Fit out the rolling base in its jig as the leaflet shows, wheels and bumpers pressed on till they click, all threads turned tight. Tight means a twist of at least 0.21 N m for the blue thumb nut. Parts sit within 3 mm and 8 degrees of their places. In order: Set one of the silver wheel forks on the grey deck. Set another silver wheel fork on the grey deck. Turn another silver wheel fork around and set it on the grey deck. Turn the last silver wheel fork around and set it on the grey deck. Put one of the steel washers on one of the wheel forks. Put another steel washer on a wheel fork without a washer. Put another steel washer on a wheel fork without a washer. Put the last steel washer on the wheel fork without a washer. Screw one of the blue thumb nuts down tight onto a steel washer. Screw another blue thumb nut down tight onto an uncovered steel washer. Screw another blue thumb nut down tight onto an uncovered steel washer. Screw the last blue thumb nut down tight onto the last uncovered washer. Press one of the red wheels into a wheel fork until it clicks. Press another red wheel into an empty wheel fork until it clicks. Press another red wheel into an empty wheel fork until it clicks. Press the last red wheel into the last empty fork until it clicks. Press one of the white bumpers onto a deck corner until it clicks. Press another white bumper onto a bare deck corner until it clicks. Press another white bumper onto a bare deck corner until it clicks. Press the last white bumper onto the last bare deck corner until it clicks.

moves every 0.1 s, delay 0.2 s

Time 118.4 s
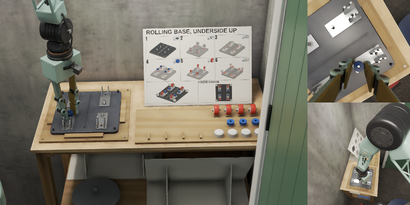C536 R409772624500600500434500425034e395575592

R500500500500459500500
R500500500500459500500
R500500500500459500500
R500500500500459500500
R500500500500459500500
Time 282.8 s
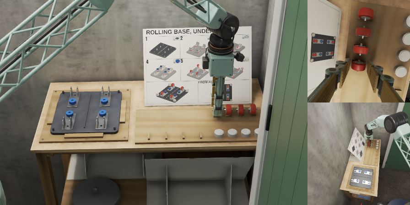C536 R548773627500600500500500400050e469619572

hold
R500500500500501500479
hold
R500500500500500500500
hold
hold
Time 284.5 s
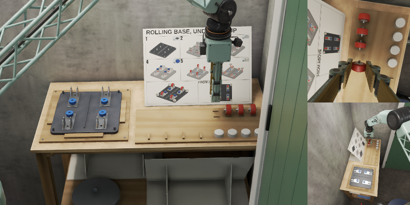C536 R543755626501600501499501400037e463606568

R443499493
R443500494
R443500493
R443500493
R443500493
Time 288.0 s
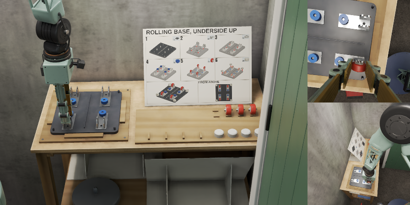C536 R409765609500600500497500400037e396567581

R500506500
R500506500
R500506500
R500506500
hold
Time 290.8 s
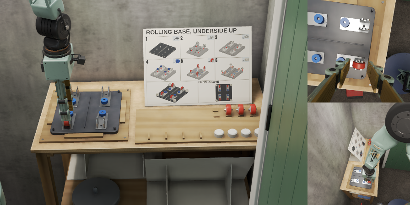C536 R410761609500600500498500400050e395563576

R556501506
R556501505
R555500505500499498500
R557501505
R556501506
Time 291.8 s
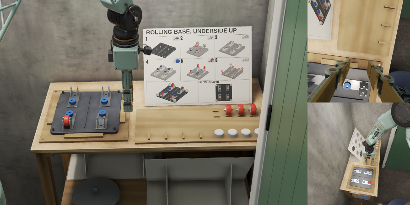C536 R468757616498600500499500400050e426573569

R556501505
R555501505
R556501505
R556501506
R555501506501499498500
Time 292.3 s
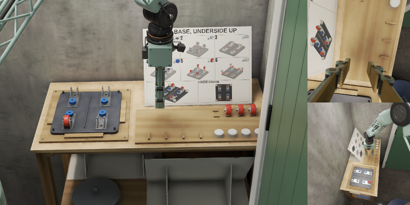C536 R497757619498600500499500400050e441583568

R555501506
R556502505
R556502506
R555502505
R553502506
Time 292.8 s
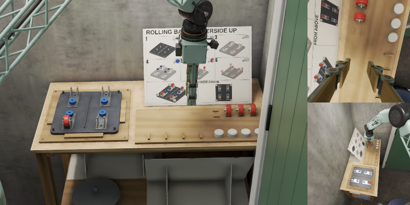C536 R525756623498600500500500400050e455597568

R550502505
R544505504
R535509504
R527513503
R515516502
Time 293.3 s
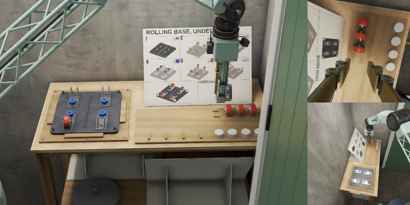C536 R550757626498600500500500400050e468614568

R506515501
R501510501
hold
hold
hold
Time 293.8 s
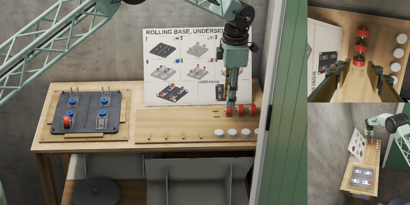C536 R559764627499600500500500400050e473623569

R499501500
R499505500
R500512500
R500519500
R500520500
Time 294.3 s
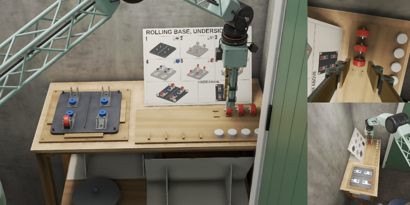C536 R559764627500600500500500400050e473622569

R500517500
R500514500
R500509499
hold
R500500500
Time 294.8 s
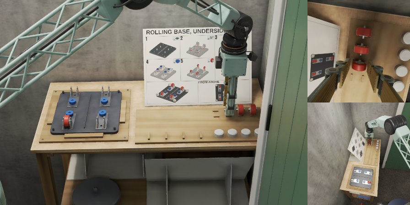C536 R559773627500600500500500400050e475628571

hold
R500500501500500500479
hold
hold
hold
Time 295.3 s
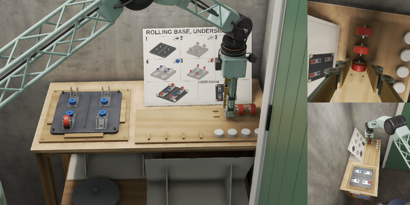C536 R559774627500600500500500400047e475628571

hold
hold
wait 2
R500489499
R500477499
R498462499
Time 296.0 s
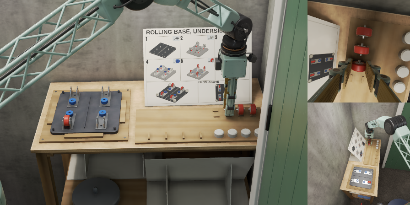C536 R559774627500600500500500400037e475628571

R493457499
R480460498
R467469496
R455484494
R448493492
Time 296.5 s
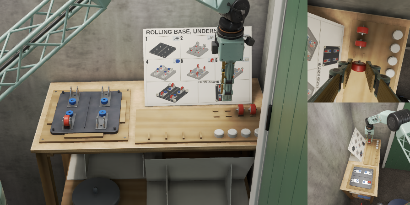C536 R553755626501600501499501400037e469615568

R446499492
R445500492499501502500
R445500491
R445500492
R446500492
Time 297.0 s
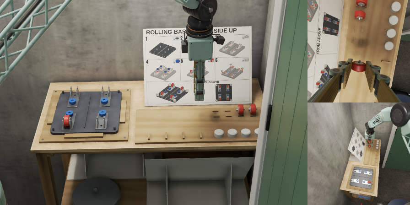C536 R527752621502600501499501400037e454594566

R446500492
R446500492
R446500492
R446500493
R445500492
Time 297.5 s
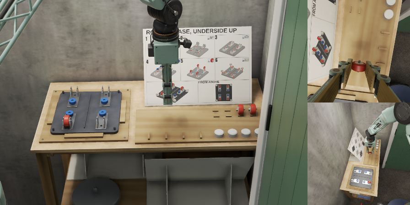C536 R501752617502600501499501400037e440580565

R446500492
R447500492
R446500493
R447500493
R452502493499500502500
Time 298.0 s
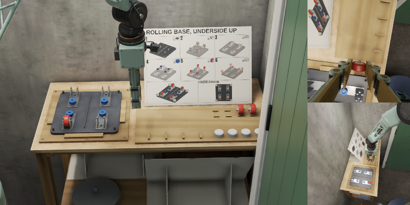C536 R470752612502600501499501400037e425570565

R458504494
R467508495
R475512497
R487514498
R495514499
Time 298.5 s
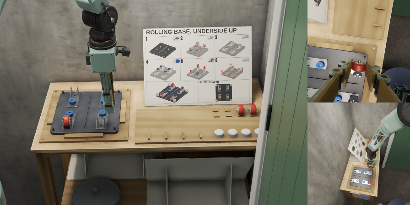C536 R448755609502600500499500400037e414564567

R500509500
hold
hold
R500500500
R498501500
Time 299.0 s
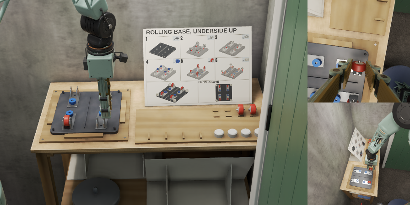C536 R446759608500600500499500400037e415567570

R488502500
R479504501
R482506501
R492508500
R500510500
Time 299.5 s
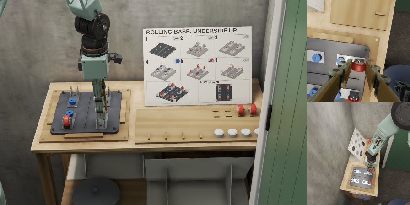C536 R440760608501600500498500400037e413567571

R501512500
R500512500
R500510500
R500507500
R500506500
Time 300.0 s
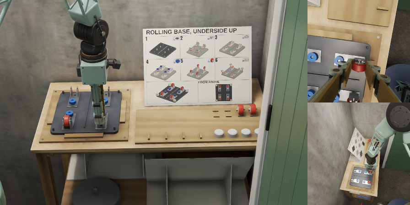C536 R440766608500600500499500400037e415571575

R500507500
R500507500
R500506500
R500506500
hold
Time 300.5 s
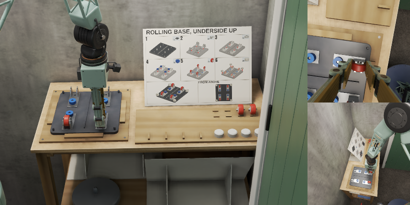C536 R440769608500600500499500400037e416573577

hold
hold
R500504500
R500501501
R500500501
